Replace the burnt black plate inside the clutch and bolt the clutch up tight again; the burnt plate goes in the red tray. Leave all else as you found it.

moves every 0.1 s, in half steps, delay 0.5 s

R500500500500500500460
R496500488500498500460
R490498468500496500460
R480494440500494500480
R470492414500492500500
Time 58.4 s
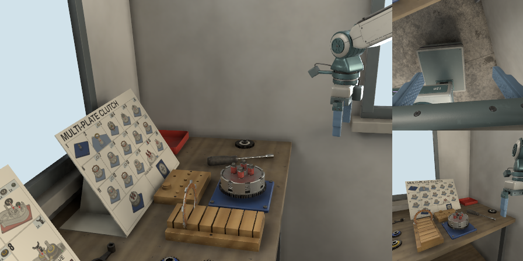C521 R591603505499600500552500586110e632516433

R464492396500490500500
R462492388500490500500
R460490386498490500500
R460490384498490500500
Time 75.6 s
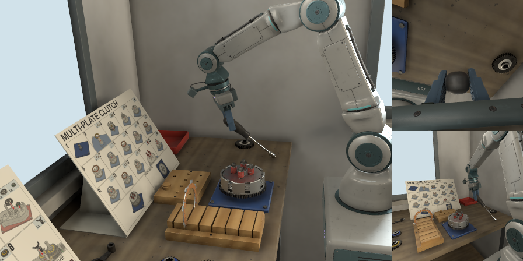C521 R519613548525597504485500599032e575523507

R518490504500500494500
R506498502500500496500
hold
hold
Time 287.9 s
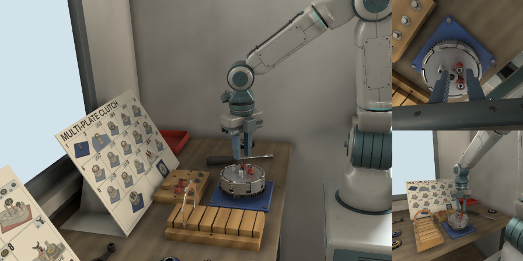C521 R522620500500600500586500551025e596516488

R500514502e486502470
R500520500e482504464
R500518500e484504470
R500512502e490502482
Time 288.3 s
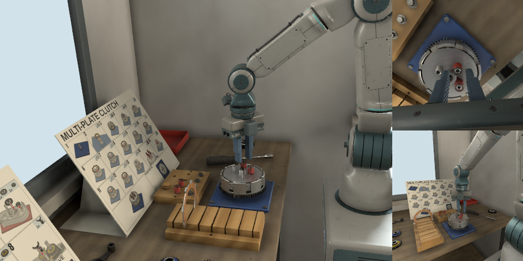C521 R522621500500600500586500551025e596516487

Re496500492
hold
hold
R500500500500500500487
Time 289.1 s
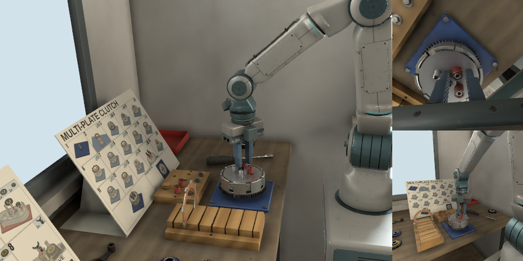C521 R522625500500600500586500551025e592517479

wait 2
R500478500
R498458500
R492450506
R480456510
R466476516e466506438
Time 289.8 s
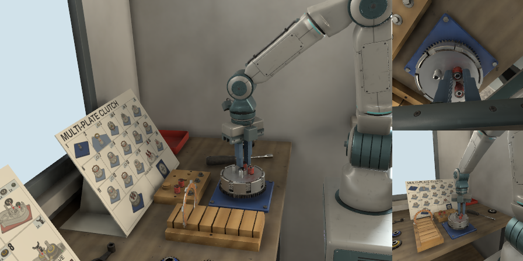C521 R522625500500600500586500551016e592517479

R456500520e432516400
R450516524e418524414
R438520530e406532438
R418528540e384546456
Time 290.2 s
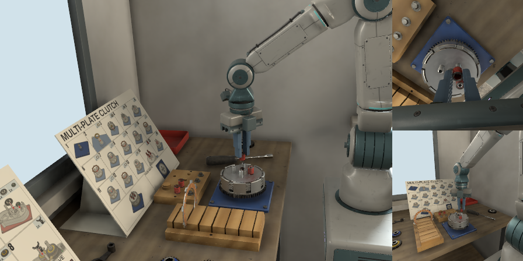C521 R521617501500600500586500551016e597516489

R400538548e374554482
R396540550
R412536546
R430538534
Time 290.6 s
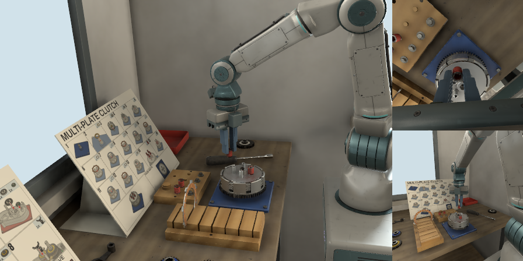C521 R511617505500600500586500551016e585519474

R454536520
R480532510
R496522502
hold
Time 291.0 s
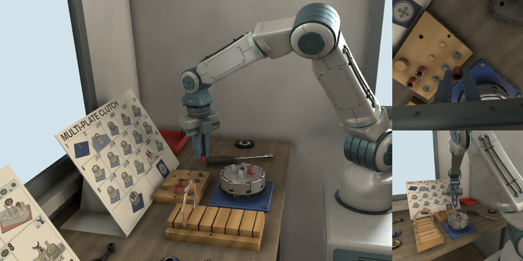C521 R490624515501600500586499551016e559531469

hold
hold
hold
hold
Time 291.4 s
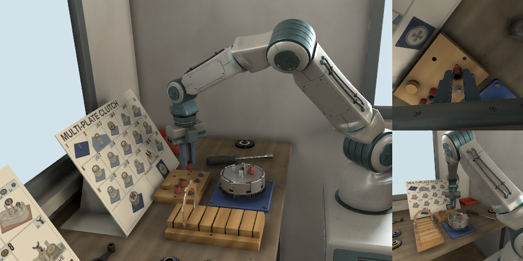C521 R482632519500600500586500551016e547539471

hold
R500500502
R498502502
R498506500
R500510500
R500512500
R500512502
R500510500
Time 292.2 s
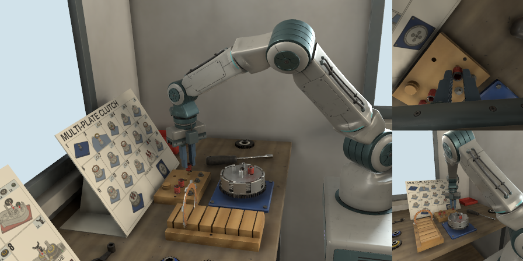C521 R482633519500600500586500551016e547539471

R502510500
hold
R500502500
hold
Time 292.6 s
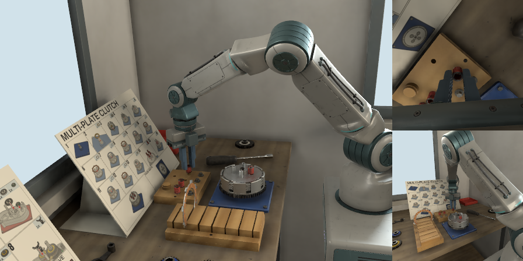C521 R482635519500600500586500551016e545540471

hold
R500500500500500500510
R500500500500500500509
hold
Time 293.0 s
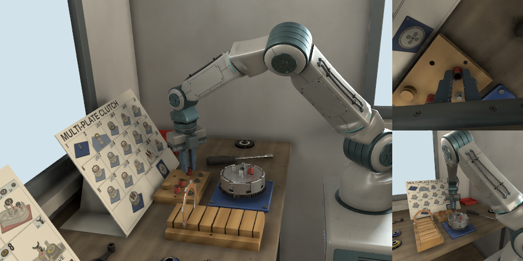C521 R482636519500600500586500551016e545540471

hold
hold
hold
R502482500
R506462496
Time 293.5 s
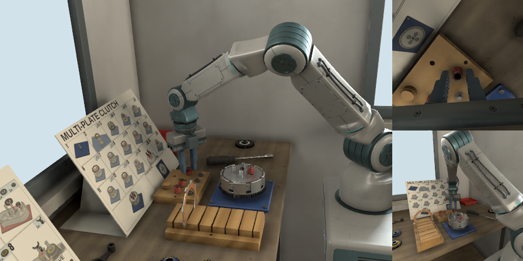C521 R482636519500600500586500551025e545540471

R524452486
R546454474e556464482
R572460456
R590468444
R600470440
R600470442
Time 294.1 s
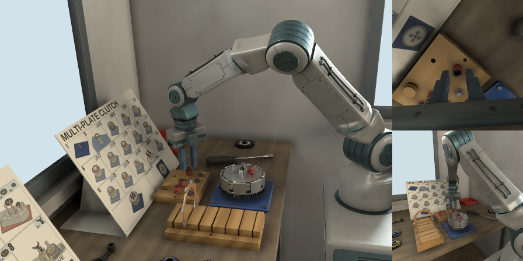C521 R482633518500600500586500551025e547539471

R592474446
R582478452e620460598
R570484458e604474632
R560494466e578490630
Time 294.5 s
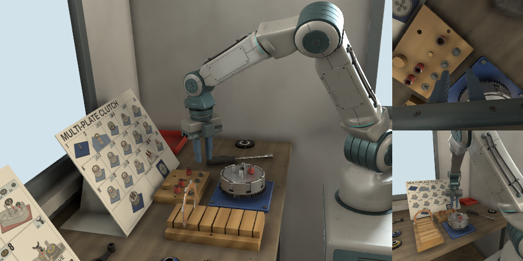C521 R497624510499600500586500551025e564528468

R542506474500500500500
R522520484
R508520494
R502510498
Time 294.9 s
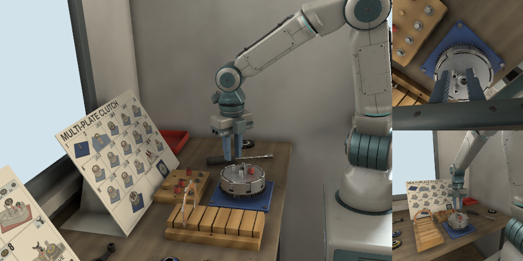C521 R517619498500600500586500551025e591517480

hold
hold
R500508500
R502518500
